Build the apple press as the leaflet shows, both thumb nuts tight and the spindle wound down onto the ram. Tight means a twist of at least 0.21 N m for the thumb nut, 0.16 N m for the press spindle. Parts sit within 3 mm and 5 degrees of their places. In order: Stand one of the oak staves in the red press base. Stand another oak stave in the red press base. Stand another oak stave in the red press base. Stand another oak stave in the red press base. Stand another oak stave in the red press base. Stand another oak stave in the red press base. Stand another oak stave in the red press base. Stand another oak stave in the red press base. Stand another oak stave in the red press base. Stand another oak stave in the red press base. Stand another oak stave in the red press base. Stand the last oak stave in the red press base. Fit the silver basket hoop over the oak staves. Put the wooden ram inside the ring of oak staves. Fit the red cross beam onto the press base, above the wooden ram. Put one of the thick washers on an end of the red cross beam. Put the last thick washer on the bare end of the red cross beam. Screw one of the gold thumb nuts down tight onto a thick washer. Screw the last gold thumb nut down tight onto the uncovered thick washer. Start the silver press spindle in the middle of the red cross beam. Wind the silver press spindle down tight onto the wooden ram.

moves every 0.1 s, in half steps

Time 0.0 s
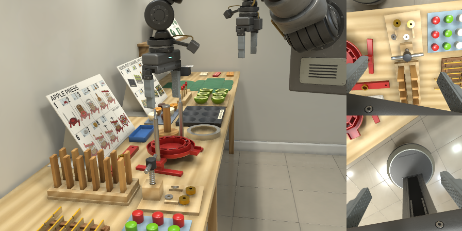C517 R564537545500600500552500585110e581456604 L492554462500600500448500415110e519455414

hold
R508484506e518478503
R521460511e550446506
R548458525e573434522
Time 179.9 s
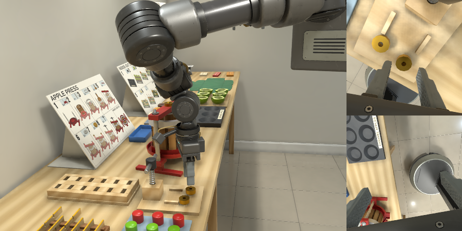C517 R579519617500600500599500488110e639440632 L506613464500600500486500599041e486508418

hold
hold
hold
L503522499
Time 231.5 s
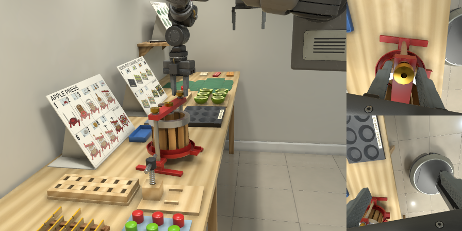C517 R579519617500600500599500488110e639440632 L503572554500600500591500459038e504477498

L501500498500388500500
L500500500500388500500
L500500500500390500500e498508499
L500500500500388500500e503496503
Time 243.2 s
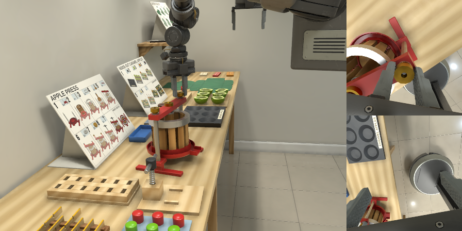C517 R579519617500600500599500488110e639440632 L503573554500600500594500533029e507471499

L503500499500616500500e500500500
L503500499500616500500e498504499
L501500498500616500500e498504499
L501500498500614500500e500500500
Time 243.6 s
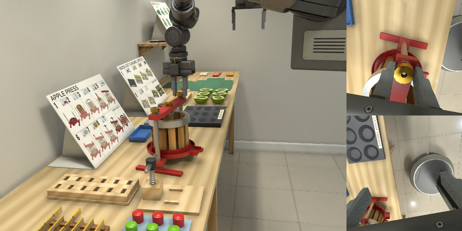C517 R579519617500600500599500488110e639440632 L503573554500600500587500452029e507471499

L501500498500614500500e500500500
L501500498500616500500e500500500
L500500500500616500500
L500500500500616500500e510484507
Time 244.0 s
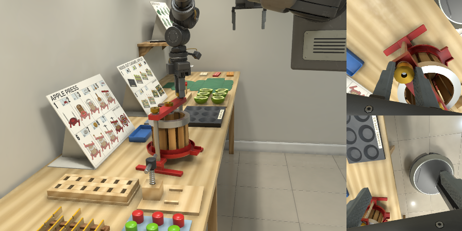C517 R579519617500600500599500488110e639440632 L503573554500600500524500403029e507471500

L500500500500608500500
L500500500500570500500
hold
hold
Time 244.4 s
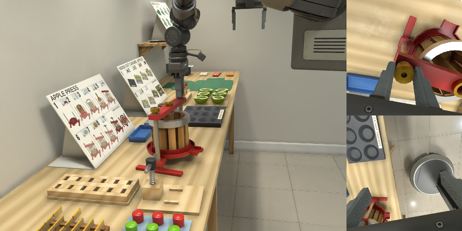C517 R579519617500600500599500488110e639440632 L503573554500600500473500404029e509468501

hold
L500500500500500500510
L500500500500500500509
hold
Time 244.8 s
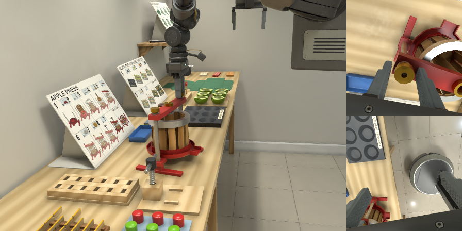C517 R579519617500600500599500488110e639440632 L503573554500600500473500404039e509468501

hold
L500498500500476500500
L500498500500432500500
L500500500500398500500
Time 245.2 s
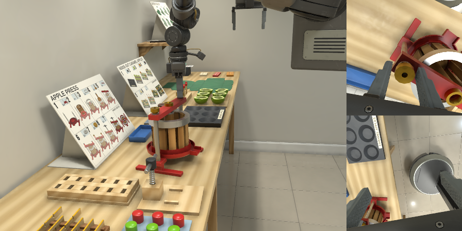C517 R579519617500600500599500488110e639440632 L503572554500600500504500400038e508469500

L498502499500386500500
L500500500500386500500
L500500500499386502500
L501500498499386502500
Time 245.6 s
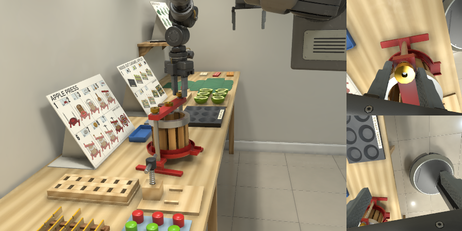C517 R579519617500600500599500488110e639440632 L503573554500600500576500434038e505475498

L501500498500386500500
L500500500500386500500
L500500500500386500500
L501502498500386500500e495512496
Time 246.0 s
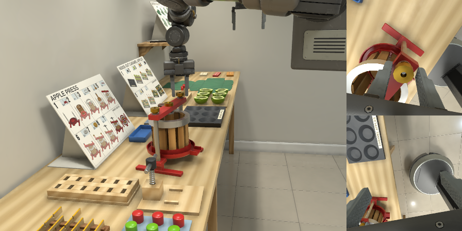C517 R579519617500600500599500488110e639440632 L503573554500600500600500500038e503481497

L500500500500384500500
L500500500500386500500e500500500
L500500500500386500500e500498500
L500498500500386500500e503496503
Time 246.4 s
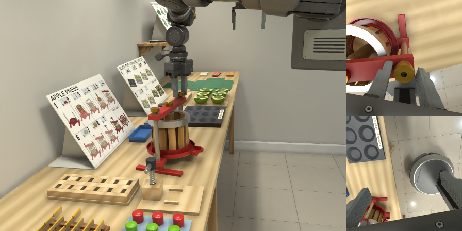C517 R579518617500600500599500488110e639440632 L503573554500600500568500574038e502482497

L501500498500384500500e503498503
L501500498500384500500e503498503
L500500500500384500500e500502500
L500500500500386500500e500502500
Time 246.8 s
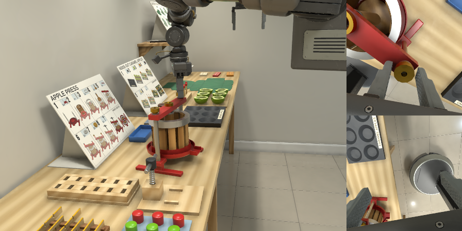C517 R579519617500600500599500488110e639440632 L503573554500600500481500598038e502482497

L500500500500386500500e500502500
L500498500500386500500e503498503
L500500500500384500500e500500500
L501500498500386500500e500502500
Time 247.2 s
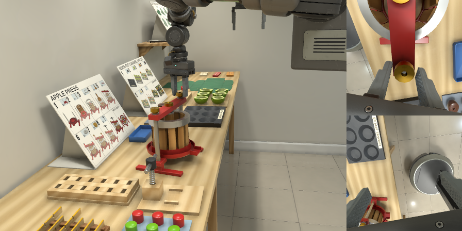C517 R579519617500600500599500488110e639440632 L503573554500600500415500553038e502482497

L501500498500386500500e500500500
L500498500500386500500e500500500
L500500500500384500500e500500500
L501502498500386500500e500502500
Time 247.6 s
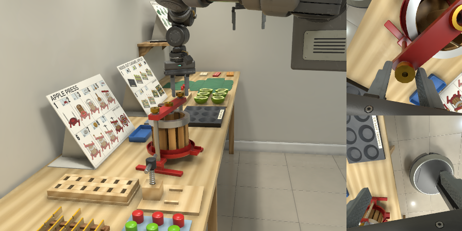C517 R579519617500600500599500488110e639440632 L503573554500600500401500484038e502482497

L500500500500386500500e500500500
L500498500500410500500
L500500500500454500500
hold
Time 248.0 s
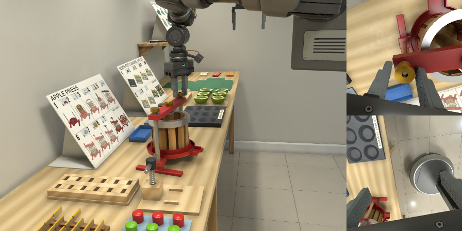C517 R579519617500600500599500488110e639440632 L503573554500600500428499431038e502483497

hold
L501498498500500500462
hold
hold
hold
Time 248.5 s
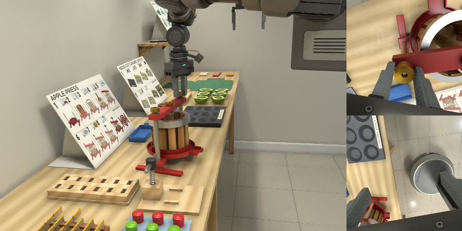C517 R579519617500600500599500488110e639440632 L503573554499600500429499430030e502483497

hold
hold
L500500500501526498500
L500500500501570498500
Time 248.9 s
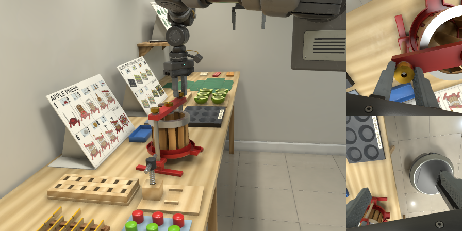C517 R579519617500600500599500488110e639440632 L503573554500600500420500440029e502483497

L500500500500600500500e506474502
L501500503500612500500
L501500503500616500500
L501500503500614500500e512468507
